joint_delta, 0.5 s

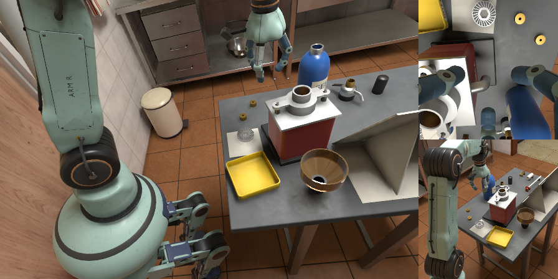R joints -2 7 92 0 71 -40, 449 12 237, -2 0 -100, 75 66 -1, 56, tips 0 -36 147, 31 18 147, -31 18 147. Torso joints 143. Base. Camera 150 -438 583, 15 66 -73, 89 -41 -20

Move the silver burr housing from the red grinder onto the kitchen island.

R614555408518537612501t500500500i500500500m500500500 B500500500
